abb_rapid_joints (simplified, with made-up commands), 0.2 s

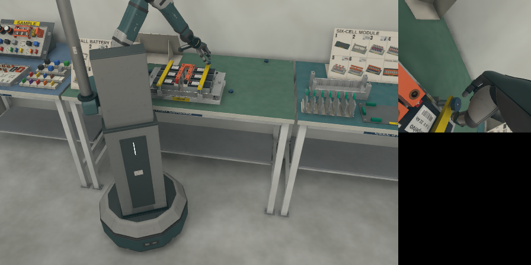R joints 66 28 119 -12 -42, 280 -514 985, -26 -40 -88, 84 -55 0, 25, tips 15 20 124, 15 75 125, 7 44 74. Torso joints 683. Base. Camera -1535 9 1947, 76 -19 -63, -26 -97 -1
MoveAbsJ [65.7,27.6,118.9,-12.0,-42.2], v10, fine, tool0;
g_MoveTo 24.5;
Set_thumb [15.3,19.5,124.3];
Set_index [15.1,74.5,125.1];
Set_middle [6.6,43.6,74.0];
Set_torso [682.8];
Set_base [0.0,0.0,0.0];

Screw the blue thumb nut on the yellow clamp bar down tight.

MoveAbsJ [65.7,29.0,119.1,-14.0,-43.1], v60, fine, tool0;
g_MoveTo 24.4;
Set_thumb [14.5,18.8,124.3];
Set_index [15.3,73.7,125.5];
Set_middle [6.6,43.6,73.4];
